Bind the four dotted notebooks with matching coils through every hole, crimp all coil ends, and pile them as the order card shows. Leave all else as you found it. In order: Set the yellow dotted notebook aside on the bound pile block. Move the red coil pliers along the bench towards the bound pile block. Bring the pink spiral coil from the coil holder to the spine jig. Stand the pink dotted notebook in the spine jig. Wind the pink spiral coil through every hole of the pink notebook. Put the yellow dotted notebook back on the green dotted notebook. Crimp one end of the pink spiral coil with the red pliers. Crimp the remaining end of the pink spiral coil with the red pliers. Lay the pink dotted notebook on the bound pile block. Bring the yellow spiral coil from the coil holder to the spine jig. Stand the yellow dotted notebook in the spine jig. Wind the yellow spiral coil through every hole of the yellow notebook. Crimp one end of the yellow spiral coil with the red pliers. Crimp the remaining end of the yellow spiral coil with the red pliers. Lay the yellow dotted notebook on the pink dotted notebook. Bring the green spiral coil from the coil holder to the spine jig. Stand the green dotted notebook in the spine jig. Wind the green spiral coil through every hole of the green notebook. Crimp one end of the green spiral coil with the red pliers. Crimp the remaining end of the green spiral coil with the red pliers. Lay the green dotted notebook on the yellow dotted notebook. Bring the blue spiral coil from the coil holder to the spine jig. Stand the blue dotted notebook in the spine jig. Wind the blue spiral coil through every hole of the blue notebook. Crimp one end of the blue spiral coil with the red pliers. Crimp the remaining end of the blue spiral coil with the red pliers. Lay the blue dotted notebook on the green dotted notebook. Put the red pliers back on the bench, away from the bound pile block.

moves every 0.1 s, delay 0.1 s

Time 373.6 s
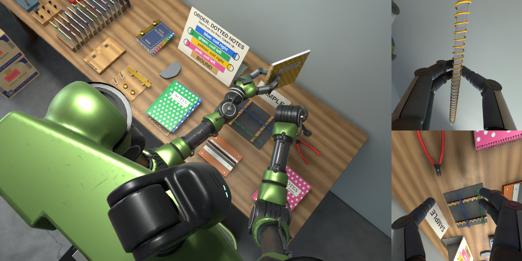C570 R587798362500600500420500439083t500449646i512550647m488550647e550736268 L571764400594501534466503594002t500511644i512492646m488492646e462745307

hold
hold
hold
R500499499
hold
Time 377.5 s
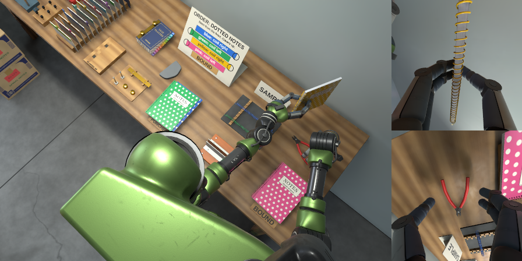C570 R619816344500600500420500440083t500449646i512550647m488550647e581753251 L602782382594500534466503594002t500511644i512492646m488492646e493762290

R500505499
hold
hold
hold
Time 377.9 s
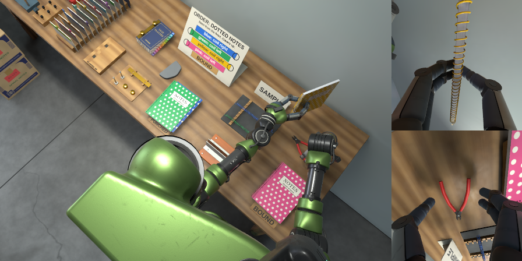C570 R619818344500600500420500440083t500449646i512550647m488550647e581756250 L602784382594500534466503594002t500511644i512492646m488492646e493765289

R499509501 L506509493
R499517503499500501500 L513518487
R499523504 L521530480500501500500
R500522504 L524534476
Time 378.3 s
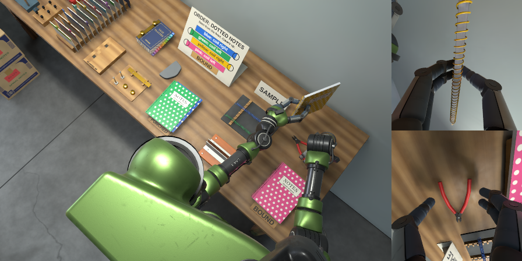C570 R618822345499600499420499440083t500449646i512550647m488550647e581755253 L606789379594500534466503594002t500511644i512492646m488492646e494765290

R500520501 L522533478i500519490m500519489
R500517500 L517528481500501500500
R499511499 L511521487
L506517490
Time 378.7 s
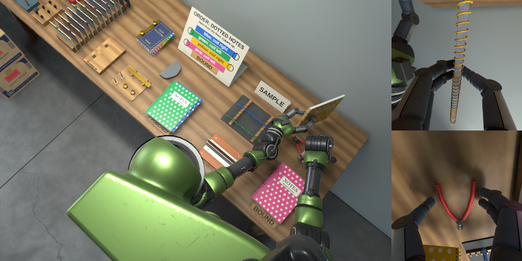C570 R619829346499600499420498440083t500449646i512550647m488550647e582754254 L612799372595500533467503595002t500512644i512492645m488493646e500764293

R499501499 L503511494
hold
hold
hold
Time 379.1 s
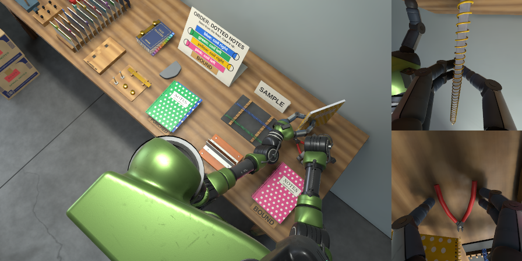C570 R619829346499600499420498440083t500449646i512550647m488550647e582754254 L613802371595500532468503595002t500512644i512492645m488493646e501764293

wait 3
R500500499
R500501499
hold
R500501499
R500501499
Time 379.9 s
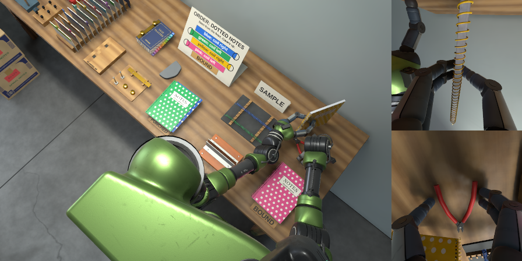C570 R619829346499600499420499440083t500449646i512550647m488550647e582754255 L613802371595500532468503595002t500512644i512492645m488493646e501764293

R499502499
R499503499
R500499499
hold
hold
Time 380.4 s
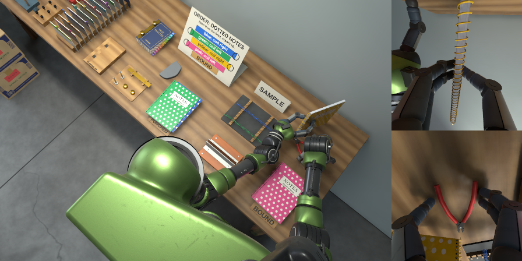C570 R619830346499600499420499440083t500449646i512550647m488550647e582754255 L613802371595500532468503595002t500512644i512492645m488493646e501764293

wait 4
R499500499
hold
hold
R498500498500500501500 L500503498
L500508497
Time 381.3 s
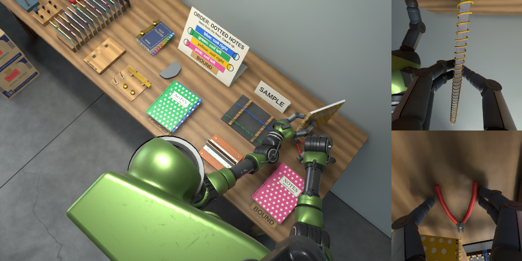C570 R619830346499600499420499440084t500449646i512550647m488550647e582754255 L613802371595500532468503595002t500512644i512492645m488493646e501764293

Rt500501500 L500511497
L499511498
L499507499
Rt500502500
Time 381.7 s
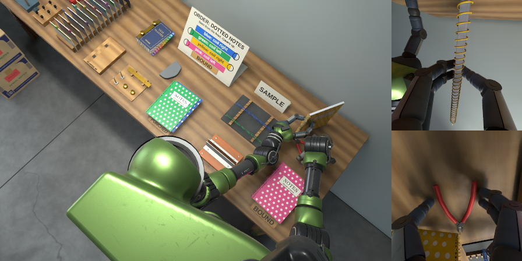C570 R618830346499600499420498440085t500448645i512550647m488550647e582754254 L613806370595500532468503595002t500512644i512492645m488493646e503763294

hold
hold
Rt500505500i500496500m500496500
Rt500513500i500489500m500488500
Ri500489500
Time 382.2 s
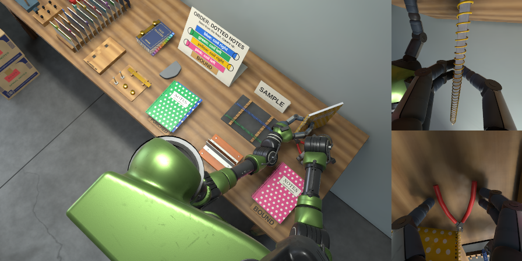C570 R618830346499600499420498440081t500449645i512548647m488548647e582754254 L613807371595500532468503595002t500512644i512492645m488493646e503763294

Rt500513500i500488500m500488500
Rt500504500i500493500m500488500
Rt500498500i500502500m500488500
Rm500488500 L500499499t500483493m500520489
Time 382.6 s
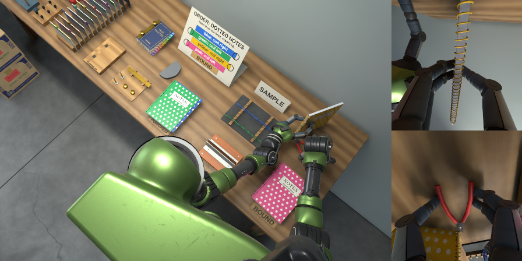C570 R618829346499600499420498440058t500460645i512537647m488534647e582754254 L613807371595500532468503595002t500512644i512492645m488493646e503763294

R499500499t500505500i500497500m500500499
Rt500513499i500489499m500499499
Rt500520497i500484498m500496498
Ri500487498m500491498 Lt500481491i500517491m500519489
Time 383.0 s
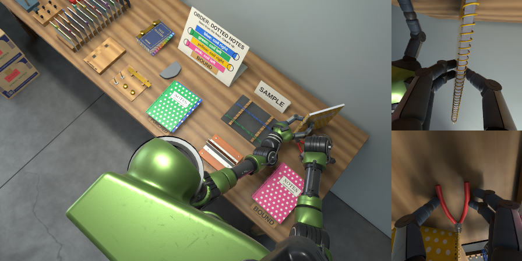C570 R618829346499600499420498440050t500464645i512533647m488530646e582754254 L613807371595500532468503595002t500512645i512493645m488493646e503763294

Rt500515497i500487497m500485497
Rt500510498i500488498m500485497
Rt500510498i500489498m500485497
hold
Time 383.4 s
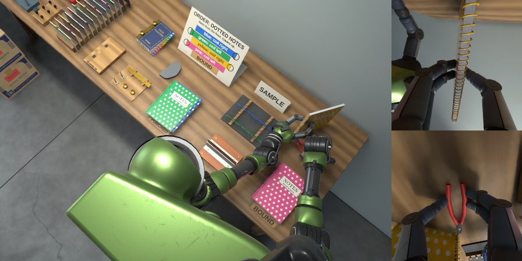C570 R618830346498600499420498440031t500475643i512523645m488523645e582754254 L613807371595500532468503595002t500512645i512493645m488493646e503763294

Rt500512497
Rt500513497
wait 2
Rt500506499i500495499m500493499
Rt500500499i500499500m500499500
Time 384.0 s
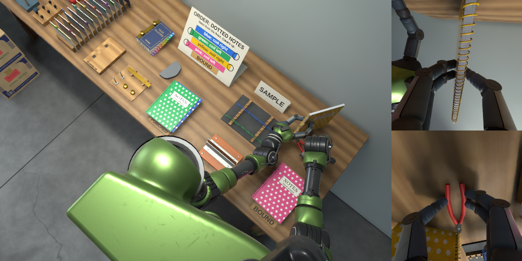C570 R618830346498600499420498440030t500474644i512522646m488522646e582754254 L613807371595500532468503595002t500512645i512493645m488493646e503763294

Rt500498500i500501500m500501500
Rt500497500i500503500m500502500
Rt500497500i500504500m500504500
Rt500491501i500510500m500512500
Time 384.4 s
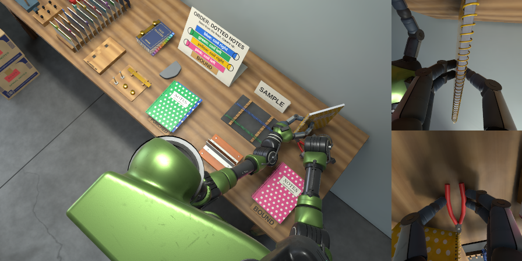C570 R618830346498600499420498440036t500471644i512525646m488524646e582754254 L613807371595500532468503595002t500512645i512493645m488493646e503763294

Rt500480501i500517501m500522500
Rt500471500i500524500m500528499
Rt500472499i500523500m500518500
Rt500478498i500512500m500508500
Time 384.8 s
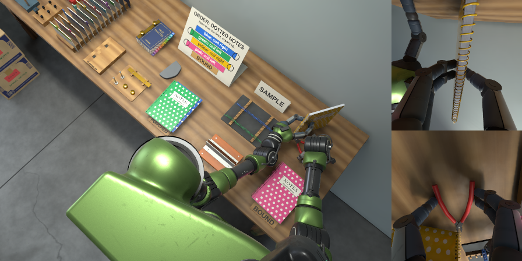C570 R618830346498600499420498440086t500445645i512548647m488550646e582754254 L613807371595500532468503595002t500512645i512493645m488493646e503763294

Rt500491499i500503500
Rt500506501i500498500m500499500
Rt500513502
hold
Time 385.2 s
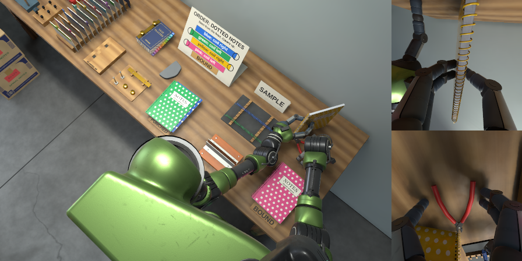C570 R618830346498600499420498440091t500442645i512551647m488550647e582754254 L613807371595500532468503595002t500512645i512493645m488493646e503763294

Rt500507501
Rt500505500
hold
Rt500504500
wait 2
L499490500
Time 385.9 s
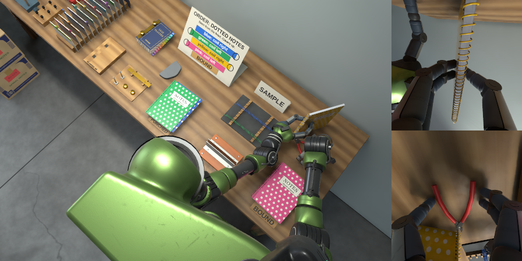C570 R618829346499600499420498440083t500450645i512551647m488550647e582754254 L613807371595500532468503595002t500512645i512493645m488493646e503763294

L499483500
L499483500
Rt500501500
hold
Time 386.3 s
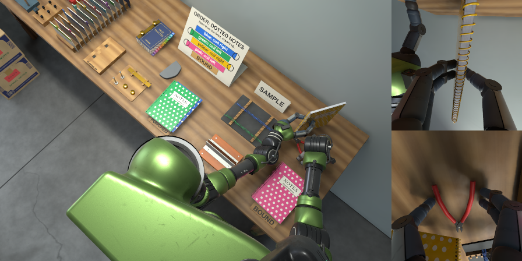C570 R618829346499600499420498440083t500450645i512551647m488550647e582754254 L613803371595500532468503595002t500512645i512493645m488493646e501764293

hold
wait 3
Rt500500501 L497497502492500497500
L494496505484500494500
L492494507477500492500
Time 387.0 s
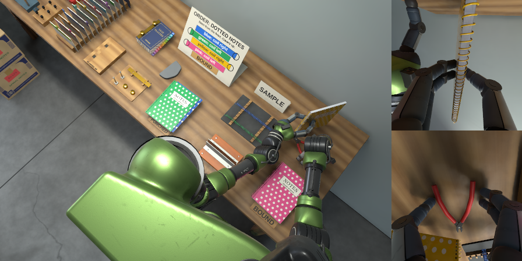C570 R618829346499600499420498440083t500450646i512551647m488550647e582754254 L613802371595500532468508594002t500512645i512493645m488493646e500764293

L491494507475500492500
Rt500499500 L492493508475500491500
L492493507475500491500
L493494507475500491500
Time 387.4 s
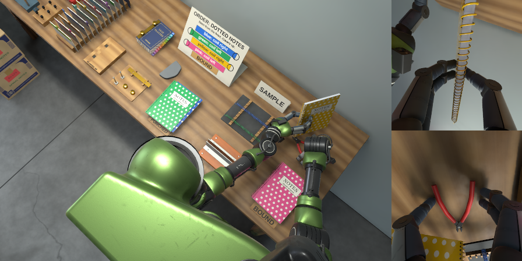C570 R618829346499600499420498440083t500450646i512551647m488550647e582754254 L610801374595501532470537588002t500512645i512493645m488493646e497765292

Rt500499499 L494494506475500491500
L495495505475500491500
R500500499 L495495505475500491500
L495496504471500490500
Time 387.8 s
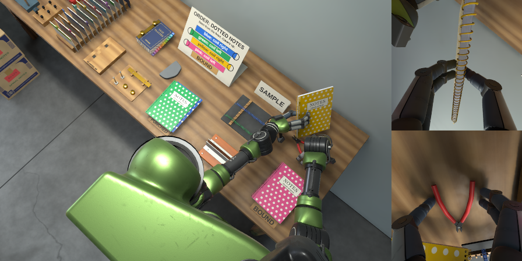C570 R618830346499600499420498440084t500449645i512551647m488550647e582754254 L608799377594500533474563573002t500512645i512493645m488493645e496765292

L495497504467501489500
L496497504462501487500
L496497504457501485500
L496496504451501483500
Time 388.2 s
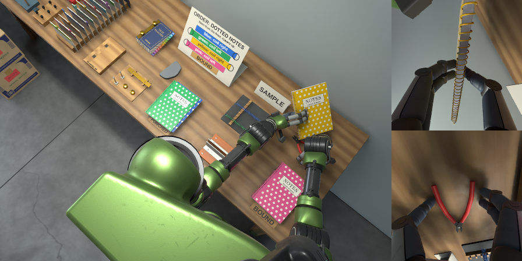C570 R618830346498600499420498440084t500449645i512551647m488550647e582754254 L606799379594501533484589544002t500512645i512493645m488493645e496764294

L498496501448501481500
Rt500499501 L500497498446501481500t500480490m500518490
L503498495446500481500
L505499493446500481500
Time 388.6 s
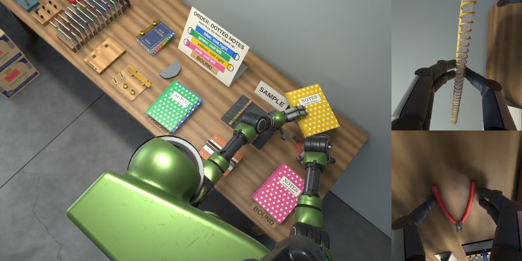C570 R618829346498600499420498440084t500449645i512551647m488550647e582754254 L605798379595500532505599486002t500512645i512493645m488493645e498763299

L506500491446500481500
L507501489446501482500
L508501487446501482500
L509501484447501482500
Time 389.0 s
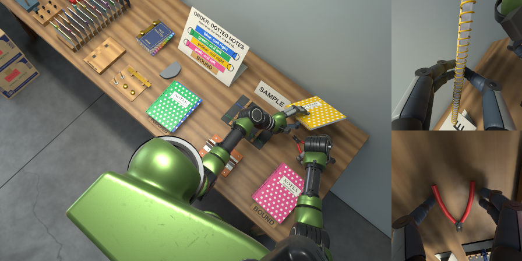C570 R618829346499600499420498440084t500449646i512551647m488550647e582754254 L607799377595500533523569431002t500512645i512493645m488493645e501762305

L510500483451500483500
L510500483458500485500
Rt500499499 L508503485470500489500
L506506488480500493500
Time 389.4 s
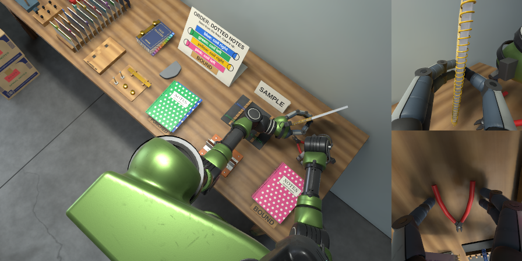C570 R618829346499600499420498440084t500449646i512551647m488550647e582754254 L611800371595501532532517407002t500512645i512493645m488493645e505760307

L504505493490500496500
L502503496
hold
hold
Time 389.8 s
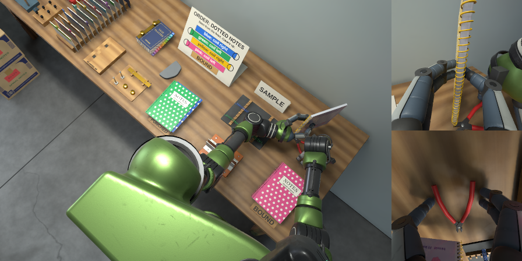C570 R618830346498600499420498440084t500449645i512551647m488550647e582754254 L612802369595500532532503405002t500512645i512493645m488493645e506760308

hold
hold
Rt500500501
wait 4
L501498498
hold
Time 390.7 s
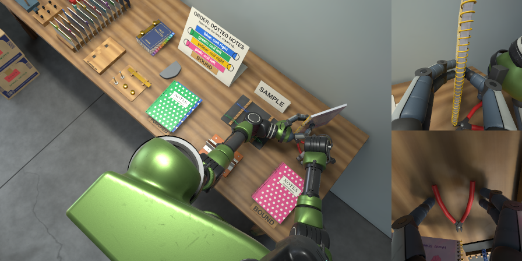C570 R618829346499600499420498440084t500449646i512551647m488550647e582754254 L612802369595500532532504405002t500512645i512493645m488493645e506760308

hold
hold
hold
R501500499500499501500 L501503499
R502500500t500500499 L503506499
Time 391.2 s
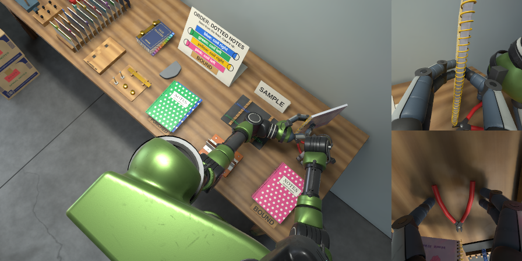C570 R618829346498600499420498440084t500449646i512551647m488550647e582754254 L613802369595500532532504405002t500512645i512493645m488493645e506760308

R502500500499498500500 L503509499
R501500500499499500500 L503510500
R500500499 L501510500
L500510499
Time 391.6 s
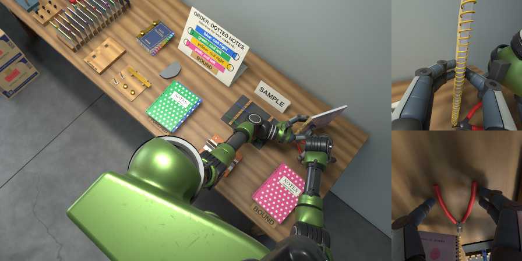C570 R619830346498600498421498439084t500449645i512551647m488550647e582754255 L614805369595500532532503405002t500512645i512493645m488493645e509758311

hold
Rt500499501
L500500499
hold
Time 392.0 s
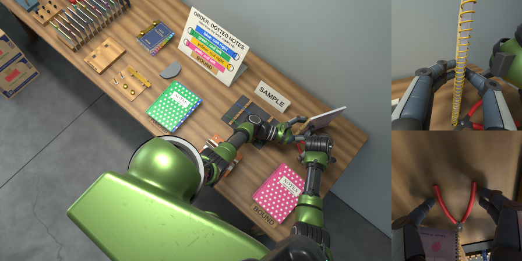C570 R619829346498600498421498439084t500449645i512551647m488550647e582754255 L614807369595500532532504405002t500512645i512493645m488493645e510757313

hold
hold
Rt500508500i500492500m500491500
Rt500511500i500488500m500488500
Rt500511500i500488500m500488500
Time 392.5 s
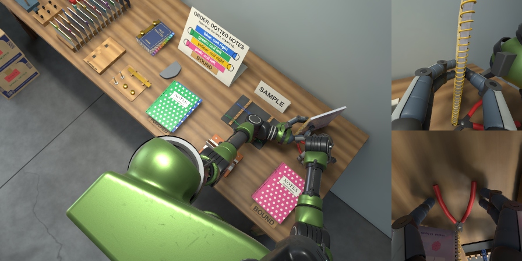C570 R619829346499600499421498439079t500451646i512547647m488546647e582754255 L614807369595500532532504405002t500512645i512493645m488493645e510757313

Rt500512500i500488500m500488500
Rt500499500i500501500m500488500
Rt500498500i500503500m500488500
Rt500501500i500499500m500496500 Lm500517491
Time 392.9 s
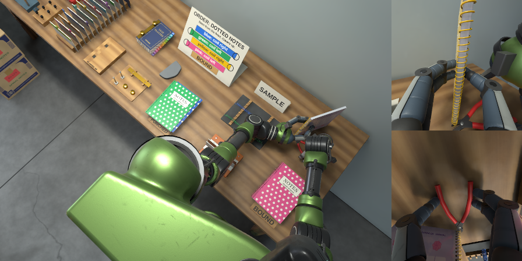C570 R619829346499600499421498439060t500459646i512538647m488533647e582754255 L614807369595500532532504405002t500512645i512493645m488493645e510757313

Rt500509499i500492499m500500499
Rt500517498i500487499m500498499
Rt500520497i500486498m500492498
Rt500514497m500490497
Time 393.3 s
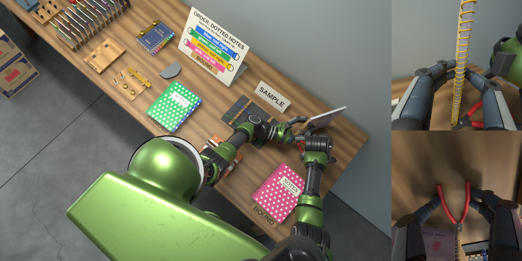C570 R619829346499600499421498439047t500467645i512532646m488530646e582754255 L614807369595500532532503405002t500512645i512493645m488493645e510757313

Rt500512497i500486497m500484496
R500499499t500509498i500488498m500485497
Rt500509498
Rt500511498m500487498
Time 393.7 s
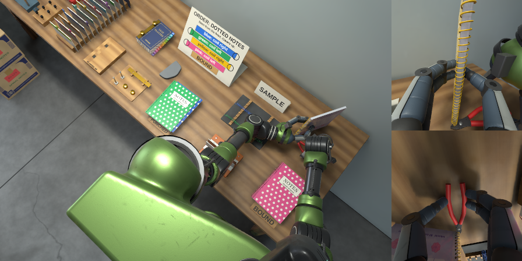C570 R619830346498600498421498439030t500475643i512523645m488522645e582754255 L614807369595500532532504405002t500512645i512493645m488493645e510757313

Ri500491498
Rt500513497m500487497
hold
Rt500509498i500493498m500490497
Rt500503499i500498499m500497499
Rt500499500i500501500m500501500
Rt500498500i500502500m500502500
Rt500497500i500503500m500503500
